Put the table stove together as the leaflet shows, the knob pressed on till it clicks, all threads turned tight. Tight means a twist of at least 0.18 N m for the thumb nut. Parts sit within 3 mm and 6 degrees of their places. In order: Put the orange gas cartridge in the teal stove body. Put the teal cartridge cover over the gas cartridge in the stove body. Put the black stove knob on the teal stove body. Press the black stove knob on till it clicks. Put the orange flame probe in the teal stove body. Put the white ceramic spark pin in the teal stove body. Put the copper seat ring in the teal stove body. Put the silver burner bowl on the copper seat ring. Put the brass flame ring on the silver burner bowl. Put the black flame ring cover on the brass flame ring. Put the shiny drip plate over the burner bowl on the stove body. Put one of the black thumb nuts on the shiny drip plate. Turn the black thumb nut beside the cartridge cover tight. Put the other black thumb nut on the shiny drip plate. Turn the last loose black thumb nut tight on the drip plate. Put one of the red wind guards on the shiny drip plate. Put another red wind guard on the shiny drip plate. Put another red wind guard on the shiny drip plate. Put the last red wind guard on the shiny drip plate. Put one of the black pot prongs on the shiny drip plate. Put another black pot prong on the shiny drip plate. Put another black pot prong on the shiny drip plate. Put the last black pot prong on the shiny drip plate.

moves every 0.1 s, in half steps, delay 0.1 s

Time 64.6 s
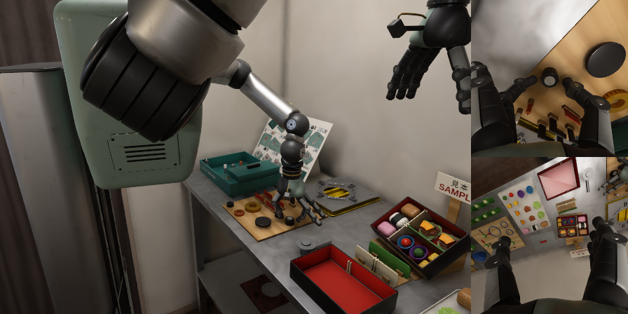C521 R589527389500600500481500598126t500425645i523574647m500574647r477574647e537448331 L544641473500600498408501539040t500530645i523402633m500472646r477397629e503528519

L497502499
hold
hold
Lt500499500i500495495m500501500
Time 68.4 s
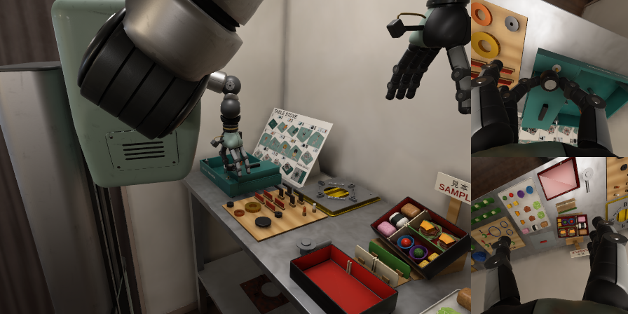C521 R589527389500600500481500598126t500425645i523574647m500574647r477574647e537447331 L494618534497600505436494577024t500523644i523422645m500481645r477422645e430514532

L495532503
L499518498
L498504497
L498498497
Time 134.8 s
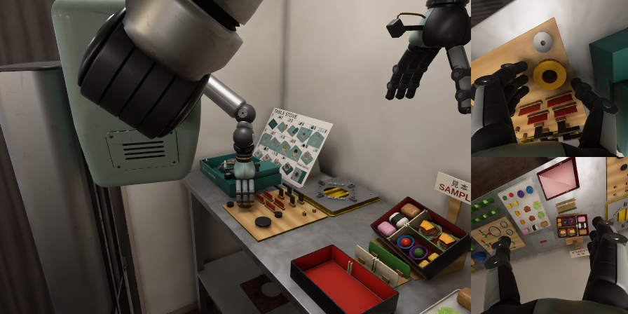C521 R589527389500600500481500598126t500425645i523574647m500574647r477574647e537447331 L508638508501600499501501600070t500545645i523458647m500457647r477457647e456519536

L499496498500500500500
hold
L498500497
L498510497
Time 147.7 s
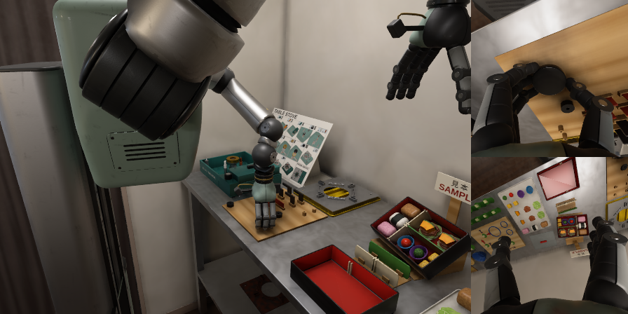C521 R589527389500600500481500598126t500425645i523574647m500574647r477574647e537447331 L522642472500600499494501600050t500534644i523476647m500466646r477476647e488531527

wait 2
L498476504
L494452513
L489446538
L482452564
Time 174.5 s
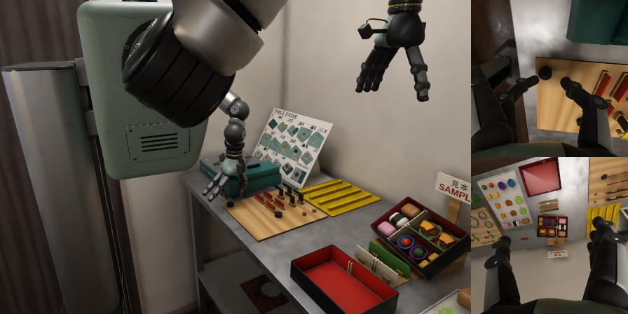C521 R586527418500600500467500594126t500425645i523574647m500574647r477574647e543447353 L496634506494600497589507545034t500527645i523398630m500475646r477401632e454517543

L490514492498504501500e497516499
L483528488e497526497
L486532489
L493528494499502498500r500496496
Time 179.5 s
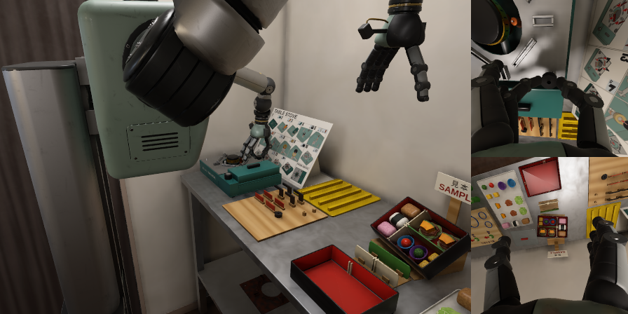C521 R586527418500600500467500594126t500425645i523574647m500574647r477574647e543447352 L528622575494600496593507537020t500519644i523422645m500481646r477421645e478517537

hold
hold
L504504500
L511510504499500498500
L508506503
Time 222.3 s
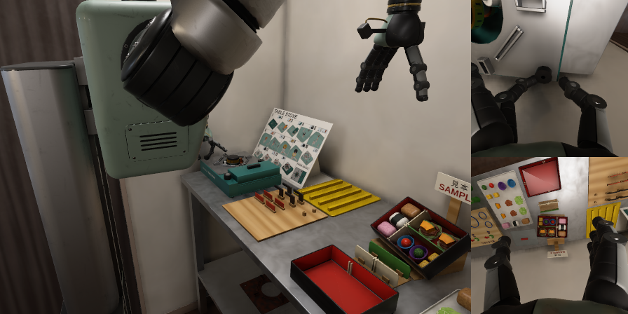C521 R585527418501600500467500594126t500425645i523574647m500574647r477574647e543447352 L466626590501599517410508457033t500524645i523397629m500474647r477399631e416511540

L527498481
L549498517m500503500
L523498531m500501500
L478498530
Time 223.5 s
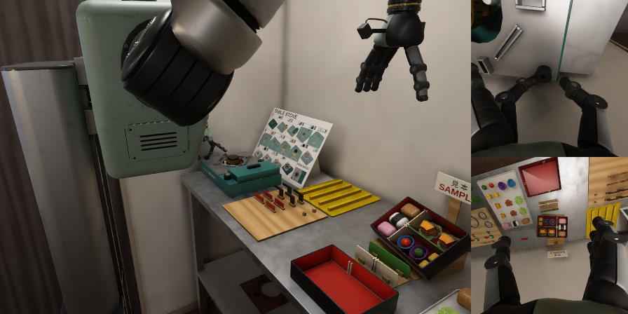C521 R585527418501600500467501594126t500425645i523574647m500574647r477574647e543447352 L466626590500599517410508456034t500525645i523397629m500474647r477399631e416511540

L526498479
L551496516m500504499
L525498530m500501500
L478500530
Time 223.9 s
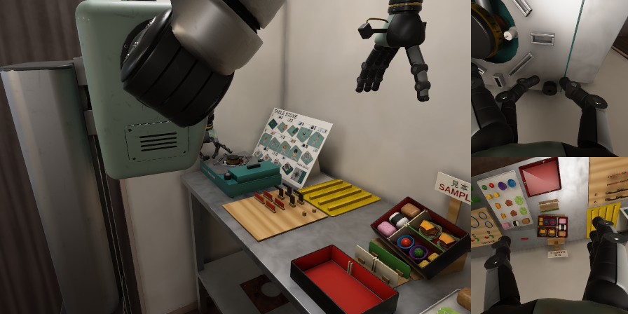C521 R585527417501600500467500594126t500425645i523574647m500574647r477574647e543447352 L471625587500599517410508457031t500525645i523397629m500476647r477399631e420513541

L473496541
L487496550
L472498520
L448500482t500496499
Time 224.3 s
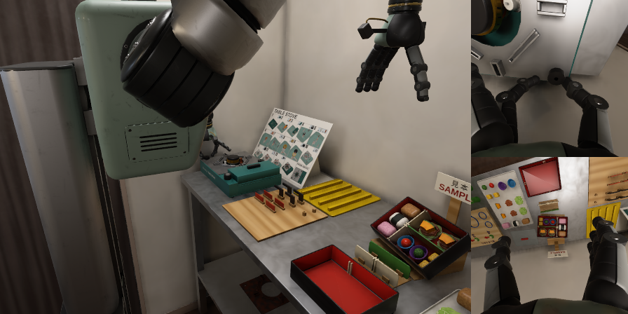C521 R585527418501600500467500594126t500425645i523574647m500574647r477574647e543447353 L468626596500599517410507456034t500528646i523397629m500476647r477399631e420513541

L475498465
L518494463t500499500
L524496456
Re501502508 L510498449e487502495
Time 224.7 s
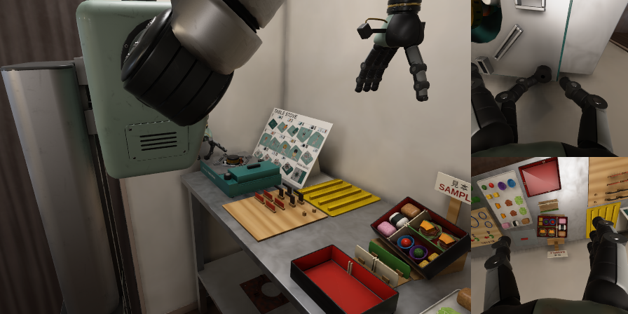C521 R585527418501600500467501594126t500425645i523574647m500574647r477574647e543447352 L466626590500599517410508456034t500525645i523397629m500474648r477399631e417511540

L526498479m500503499
L551496516m500504499
L520498530
L478498528m500500499
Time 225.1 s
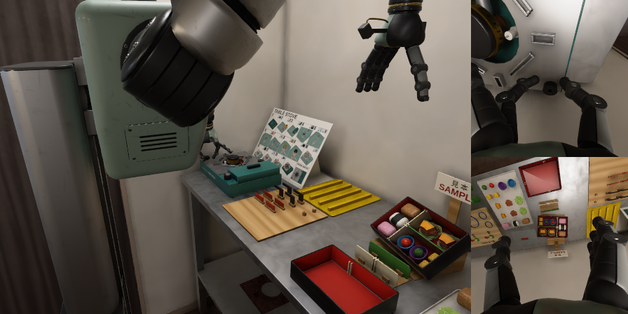C521 R585527417501600500467500594126t500425645i523574647m500574647r477574647e543447352 L471625587500599517410508457031t500525645i523397629m500476647r477399631e419513541

L474496540m500499500
L489498549t500498499m500499500
L473498517t500497499
L449498479t500496499
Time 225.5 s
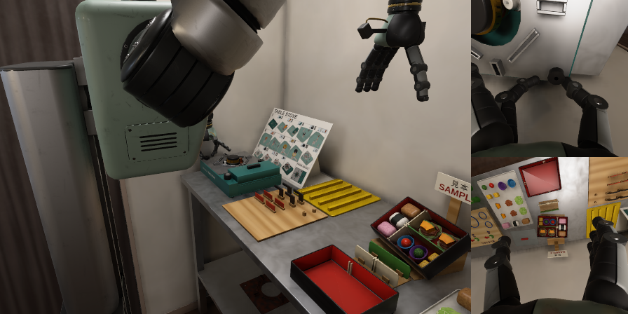C521 R585527418501600500467500594126t500425645i523574647m500574647r477574647e543447352 L468626596500599517410507456034t500528645i523397629m500476646r477399631e420513541

L476496467
L519494465t500499500
L524496456
L509498448m500503499
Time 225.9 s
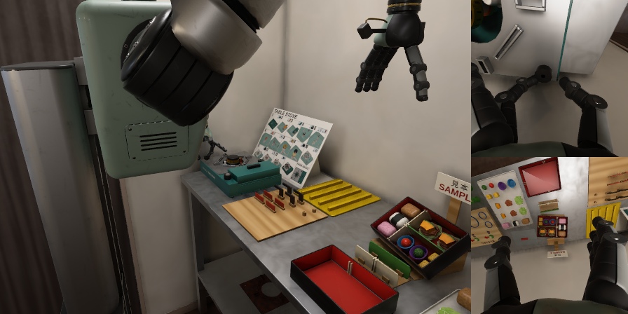C521 R585527418501600500467500594126t500425645i523574647m500574647r477574647e543447352 L466626590500599517410508456034t500525645i523397629m500473647r477399630e416511540

L526498479
L552498518
L525498530m500501500
L478498530
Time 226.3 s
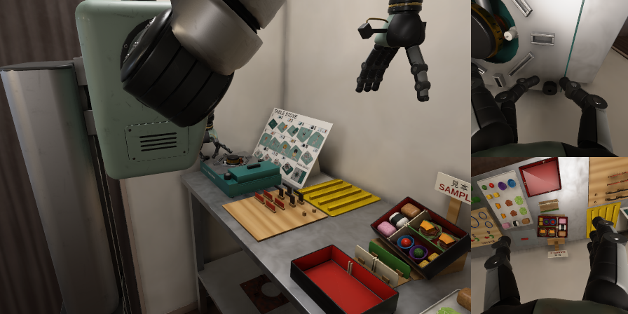C521 R585527417501600500467500594126t500425645i523574647m500574647r477574647e543447352 L473626588500599517410508457031t500525645i523397629m500476646r477399630e421513541

L471496542
L486496550
L472500520
L450500481t500496499
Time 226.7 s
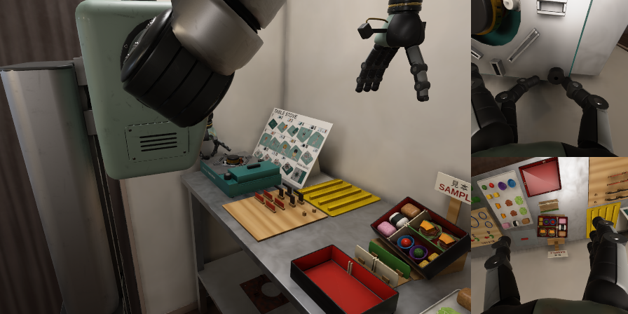C521 R585527418501600500467500594126t500425645i523574647m500574647r477574647e543447353 L468626596500599517410508456033t500528645i523397629m500476646r477399630e420513541

L475496465
L521494464t500499500
L524496456
L509498448
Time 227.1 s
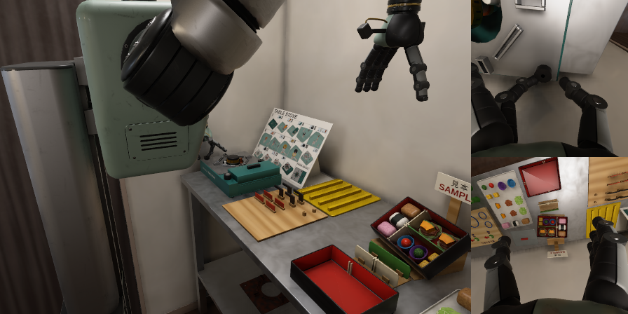C521 R585527418501600500467501594126t500425645i523574647m500574647r477574647e543447352 L466626590500599517410508456033t500525645i523397629m500474647r477399630e416511540

L526498479t500501500
L551498516
L525498530
L478498530
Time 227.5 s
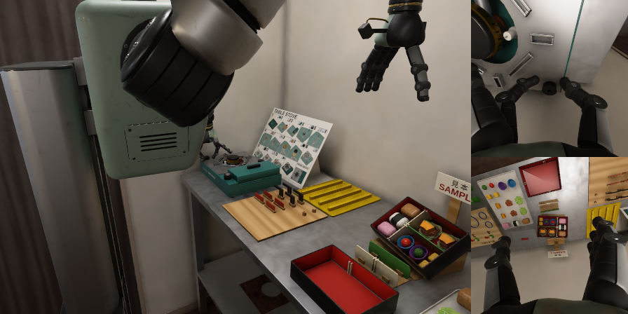C521 R585527417501600500467500594126t500425645i523574647m500574647r477574647e543447352 L471626587500599517410508457032t500526645i523397629m500476646r477399630e420513541

L473496541
L487496550t500498500
L471498518t500496499
L448498482t500495499
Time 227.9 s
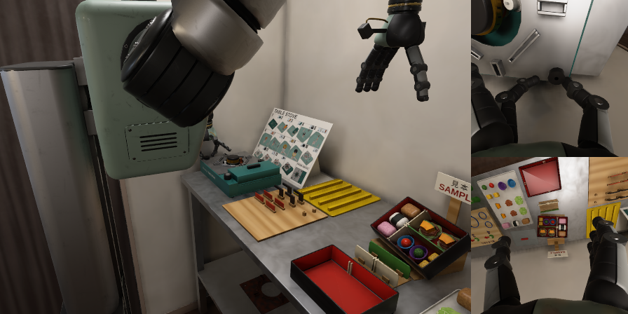C521 R585527418501600500467500594126t500425645i523574647m500574647r477574647e543447352 L468626596500599517410508456034t500528645i523397629m500476646r477399630e421513541

L475496465
L519496465t500499500
L523498454
L507498448
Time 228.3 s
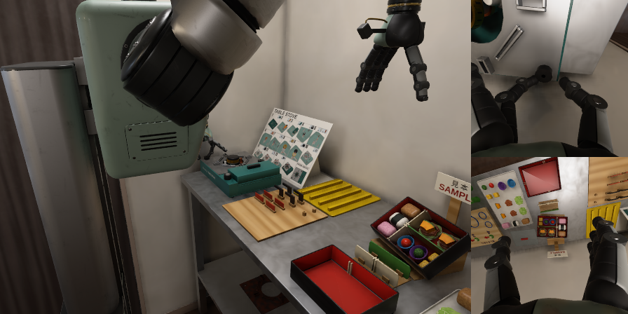C521 R585527418501600500467501594126t500425645i523574647m500574647r477574647e543447352 L466626590500599517410508456033t500525645i523397629m500474647r477399630e417511540

L526496479
L551496516
L525498530
L477500530
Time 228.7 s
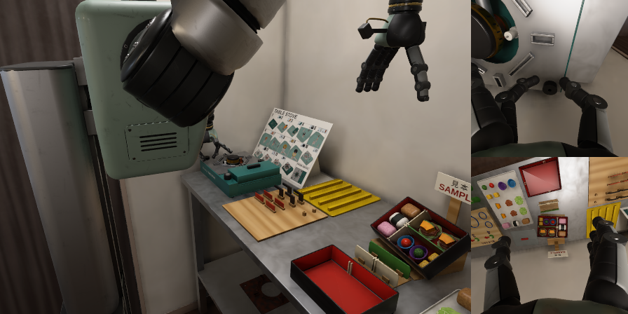C521 R585527417501600500467500594126t500425645i523574647m500574647r477574647e543447352 L472625588500599517410508457031t500525645i523397629m500476646r477399630e421513541

L473498541
L492496550502498499500
L500498511502484499500
L494500468502474499500t500496499
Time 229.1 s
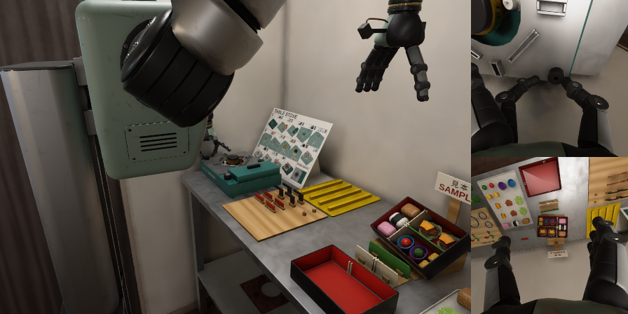C521 R585527418501600500467500594126t500425645i523574647m500574647r477574647e543447353 L468626596499599517411507454034t500529645i523397629m500476646r477399630e422514541

L493498461502480499500t500496499
hold
L497496493t500499500
hold
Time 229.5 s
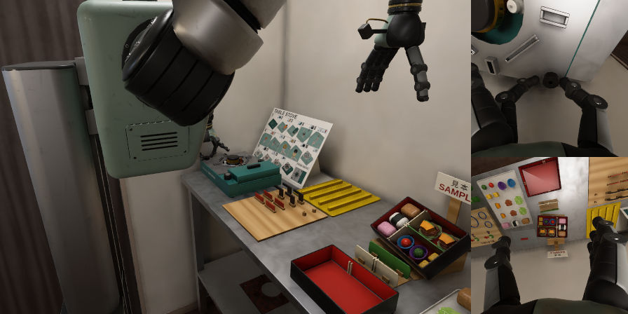C521 R586527418500600500467500594126t500425645i523574647m500574647r477574647e543447352 L468626590497598517417508444031t500525645i523397629m500476646r477399630e420513541

Lt500501500
hold
hold
L498496496
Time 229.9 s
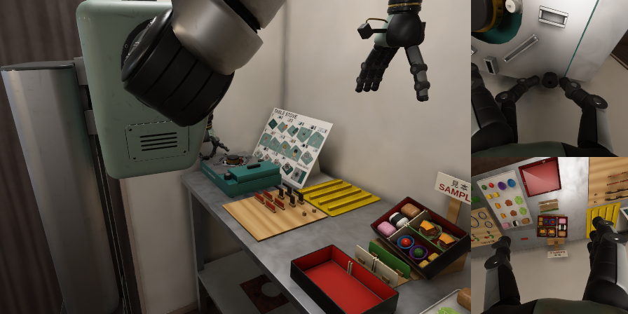C521 R585527418501600500467501594126t500425645i523574647m500574647r477574647e543447352 L467626591497599517417507444031t500525645i523397629m500476646r477399630e420513541

hold
hold
hold
hold
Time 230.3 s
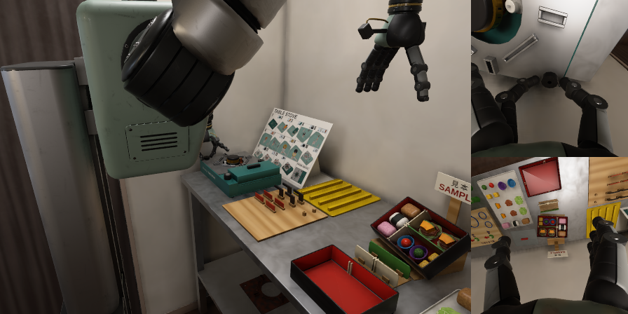C521 R586527418500600500467500594126t500425645i523574647m500574647r477574647e543447352 L467626590498598517417508444032t500526645i523397629m500476646r477399630e420513541

L524498491500516500500
L542496485500528500500
L514496496500522500500
L478496514t500497500
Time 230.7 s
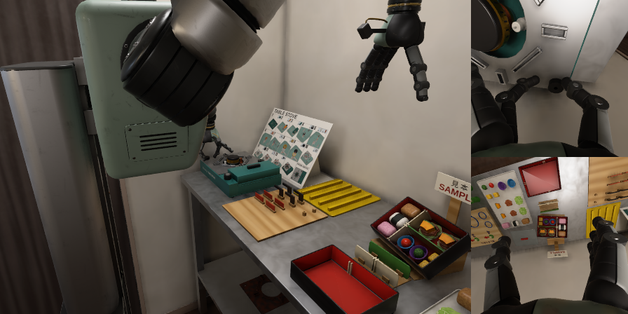C521 R585527418501600500467500594126t500425645i523574647m500574647r477574647e543447352 L471626589500599517410507456035t500529645i523397629m500476646r477399630e421513541

L475498538t500495499
L487498550
L471498518t500494499
L447498480t500494499
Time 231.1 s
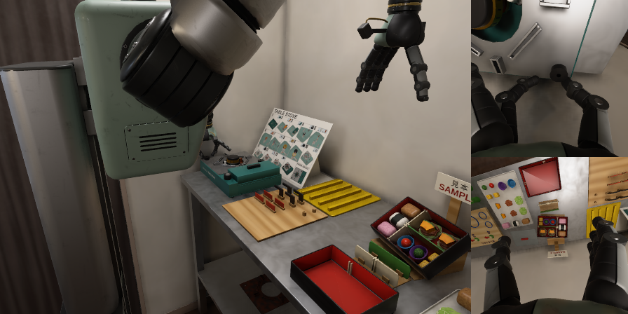C521 R585527418501600500467501594126t500425645i523574647m500574647r477574647e543447353 L466626596500599517410507457032t500526645i523397629m500476646r477399630e421513541

L474496466t500498500
L517494466t500501500
L522496457
L510500449
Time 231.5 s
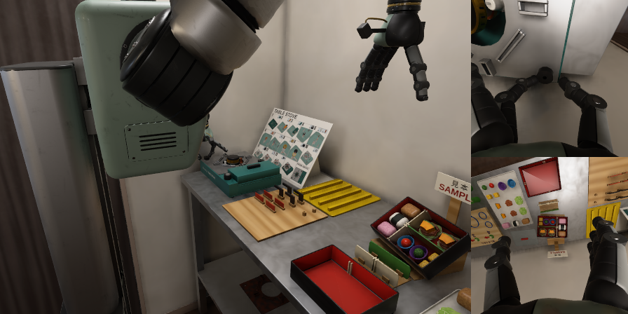C521 R585527418501600500467500594126t500425645i523574647m500574647r477574647e543447352 L466626589500598517410508457034t500525645i523397629m500473647r477399630e417511540

L526500479
L549498517m500504499
L522498529m500501500
L478498530
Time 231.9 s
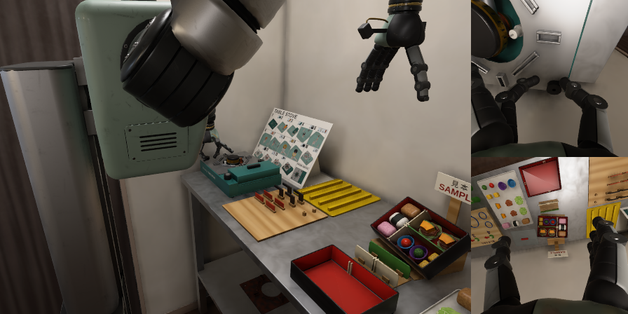C521 R586527418500600500467500594126t500425645i523574647m500574647r477574647e543447352 L472626588500599516410507457032t500527645i523397629m500477646r477399630e421513541

L473496541t500499500
L487496550t500497500
L471498518t500496500
L447498480
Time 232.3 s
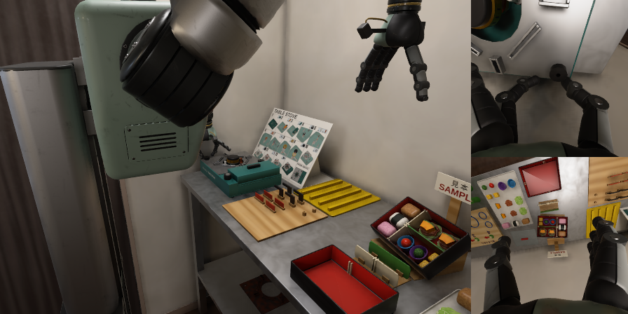C521 R585527418501600500467500594126t500425645i523574647m500574647r477574647e543447352 L468626596500599517410508456033t500528645i523397629m500476647r477399630e422514541

L475496465t500498500
L519496465
L522496457t500501500
L507498448t500501500
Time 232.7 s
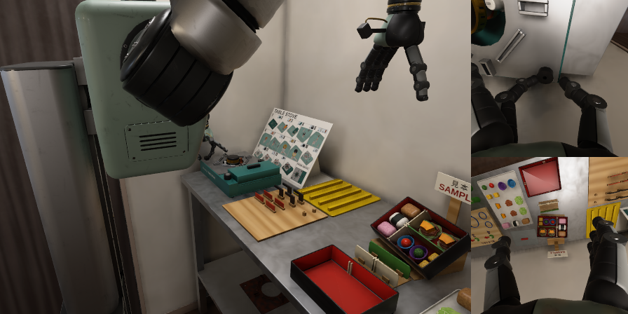C521 R585527418501600500467500594126t500425645i523574647m500574647r477574647e543447352 L466626589500598517410508457034t500525645i523397629m500473647r477399630e417510540

L526498479
L551498516m500504499
L524498529
L478498528
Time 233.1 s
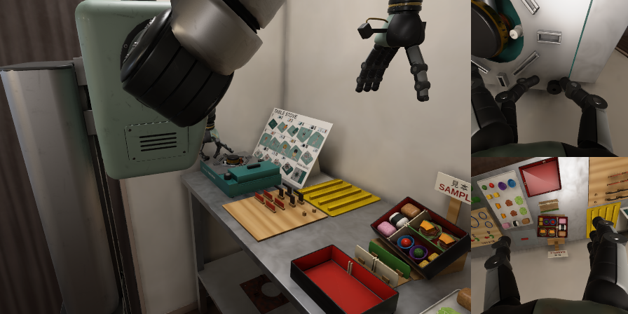C521 R586527418501600500467500594126t500425645i523574647m500574647r477574647e543447352 L472626588500599516410507457032t500527645i523397629m500476647r477399630e421513541

L473496543t500499500m500499500
L489498549m500499500
L471498518t500496499
L447498480
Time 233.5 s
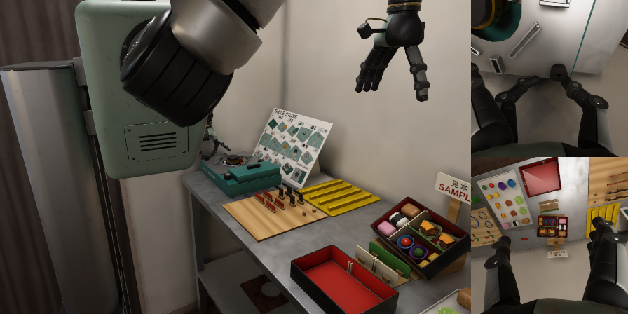C521 R585527418501600500467501594126t500425645i523574647m500574647r477574647e543447352 L466626596500599517410507456033t500527645i523397629m500476646r477399630e421513541

L475496465
L518494463t500499500
L522496457t500501500
L508498450m500503499
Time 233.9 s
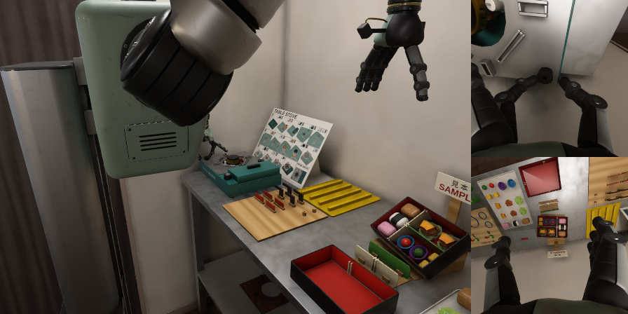C521 R585527418501600500467500594126t500425645i523574647m500574647r477574647e543447352 L466626588500598517410508457034t500525645i523397629m500473647r477399630e417510540

L526498479t500501500
L551498516m500505499
L525498530m500501500
L478498528
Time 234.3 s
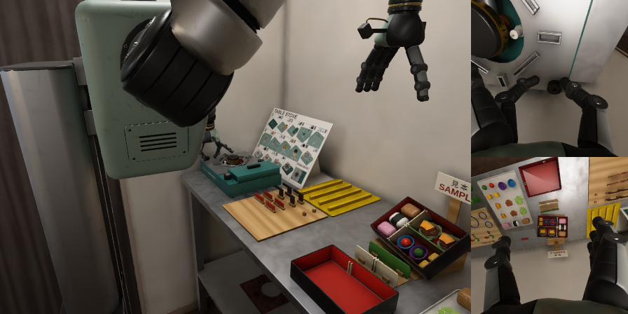C521 R586527418501600500467500594126t500425645i523574647m500574647r477574647e543447352 L472626588500599516410507457032t500527645i523397629m500477646r477399630e421513541

L473496541t500499500
L487498550t500497500
L471498518t500496500
L448498482t500495499
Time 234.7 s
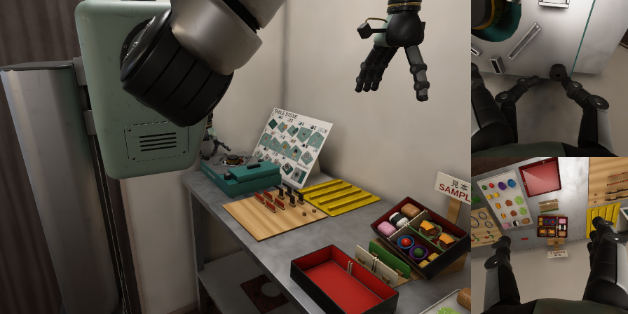C521 R585527418501600500467501594126t500425645i523574647m500574647r477574647e543447352 L466626596500599517410507456033t500527645i523397629m500476646r477399630e421513541

L475496465t500498499
L519494465
L521496455t500501500
L508498450
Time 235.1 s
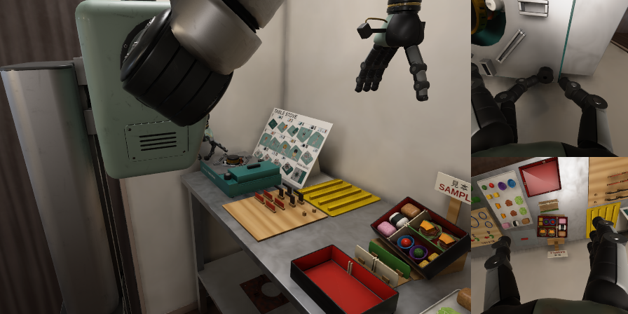C521 R585527418501600500467500594126t500425645i523574647m500574647r477574647e543447352 L466626589500598517410508457034t500525644i523397629m500473647r477399630e417510540

L526500479
L549498517m500504499
L524498529m500502500
L478498528m500501500
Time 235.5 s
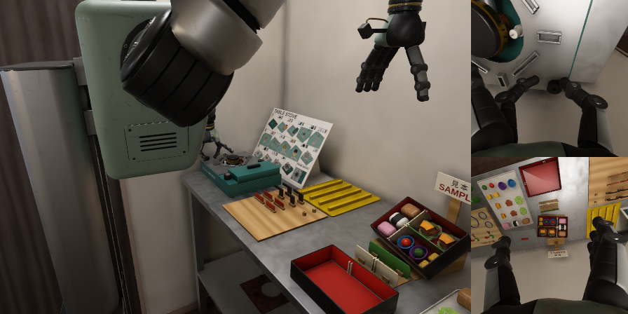C521 R586527418501600500467500594126t500425645i523574647m500574647r477574647e543447352 L472626588500599516410507457032t500527645i523397629m500476646r477399630e421513541

L473496541
L489496549t500497500
L473498519m500499500
L447498480t500496499
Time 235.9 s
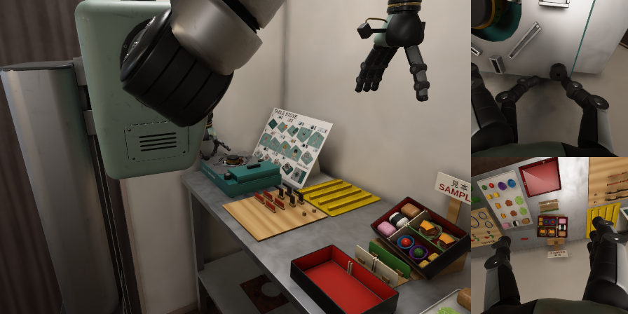C521 R585527418501600500467501594126t500425645i523574647m500574647r477574647e543447352 L466626596500599517410507456032t500527645i523397629m500476646r477398630e421513541

L473496464t500498500
L518494463
L524498456t500501500
Re501502508 L505500449498498501500t500501500m500502500e488500497
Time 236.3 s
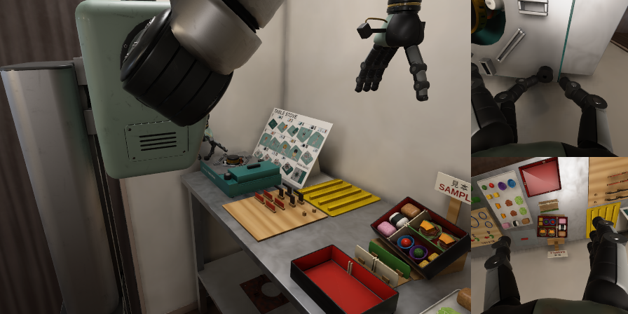C521 R585527418501600500467500594126t500425645i523574647m500574647r477574647e543447352 L465626590500598517410508456033t500525645i523397629m500474647r477398630e417510540

L500498489500484500500m500504500
L510498531500474500500m500506499
L508500532500480500500
L502500514500492500500m500503499
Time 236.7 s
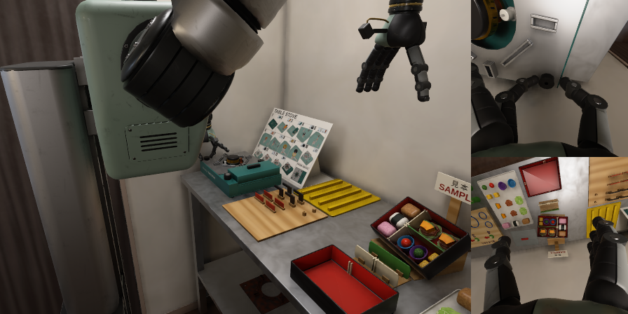C521 R586527418501600500467500594126t500425645i523574647m500574647r477574647e543447352 L467626590498599517417507445031t500526645i523397629m500477647r477399630e419512541

Lm500499500
Lm500499500
hold
hold
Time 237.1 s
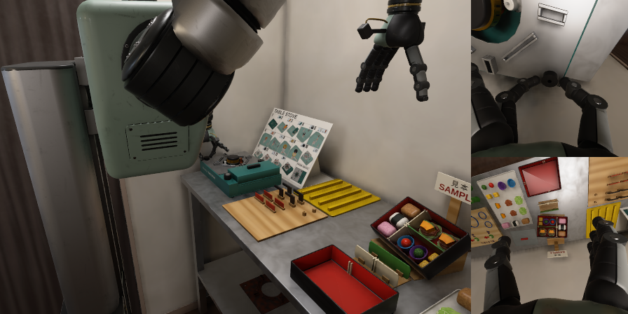C521 R585527418501600500467500594126t500425645i523574647m500574647r477574647e543447352 L467626591498599517417507445031t500526645i523397629m500477646r477398630e420513541

L501496497
L501496497
hold
hold
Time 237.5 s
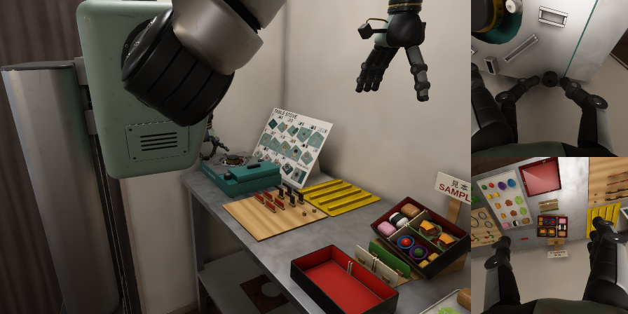C521 R586527418500600500467501594126t500425645i523574647m500574647r477574647e543447352 L467626590498599517417507445031t500526645i523397629m500477646r477398630e420513541

hold
Lt500498500m500501500r500499499
Lt500495500m500504500
hold
Lt500495500m500504500
Lt500495500m500504500
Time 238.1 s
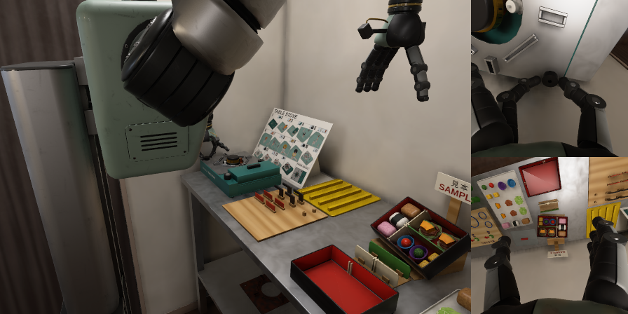C521 R586527418500600500467500594126t500425645i523574647m500574647r477574647e543447352 L467626590498599517417507445026t500523645i523397629m500479646r477399631e420512541

Lt500501500m500504500
Lt500493498i500501501m500509497
Lt500479491i500505505m500529486r500501501
Lt500466482i500506505m500544470r500504503
Lt500464479i500506505m500548465r500507506
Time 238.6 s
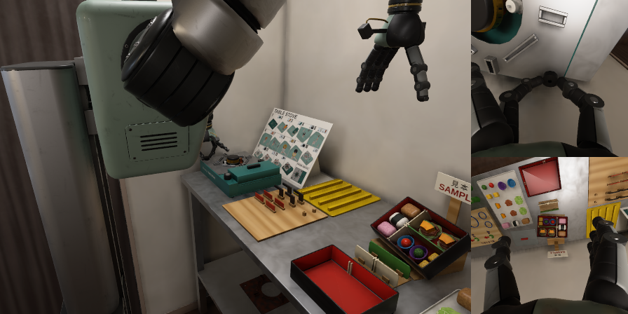C521 R586527418500600500467500594126t500425645i523574647m500574647r477574647e543447352 L467626590498599517417507445019t500520645i523400632m500483645r477401632e420512541

Lt500464479i500506505r500507505
Li500506505m500546467r500506505
Li500507505m500544469r500507505
Lt500473484m500544467r500507504
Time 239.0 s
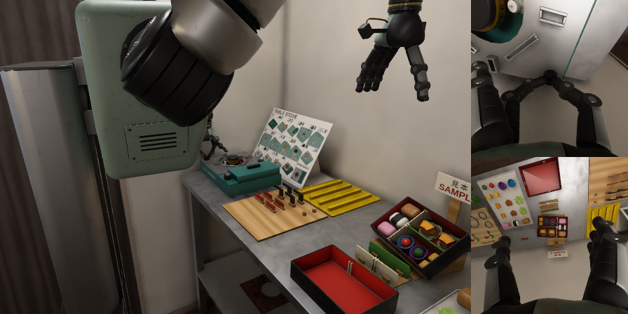C521 R585527417501600500467500594126t500425645i523574647m500574647r477574647e543447352 L467625590498599517417508445009t500513642i523407637m500486645r477408638e419512541

Lm500544466r500504503
Lt500472483i500504503r500503502
Li500505503r500504502
L498506496500502500500i500504502r500501500
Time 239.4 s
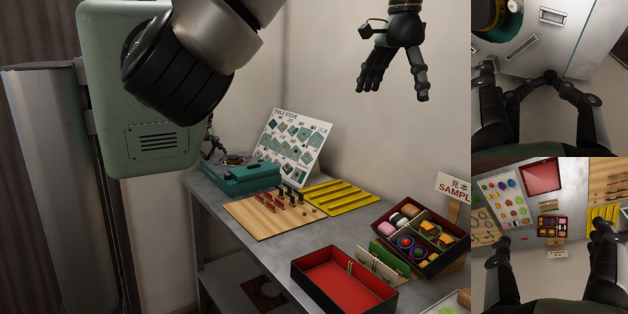C521 R585527418500600500467500594126t500425645i523574647m500574647r477574647e544448353 L467625590498599517417507445009t500513642i523411640m500486645r477413641e420512541

L498506496500512500500i500501500r500501500
L498506496500526500500i500502501r500502501
L497506497500532500500i500504502r500504502
L497506497500532500500
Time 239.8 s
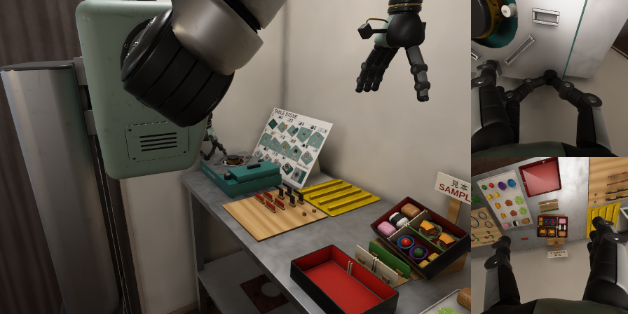C521 R585527418500600500467500594126t500425645i523574647m500574647r477574647e543447353 L467625590500599517410507458009t500513642i523416643m500486645r477417643e418512540

L497506497500532500500
L497506497500532500500i500503501r500503501
L497506497500534500500
L497506497500534500500i500502501r500503501
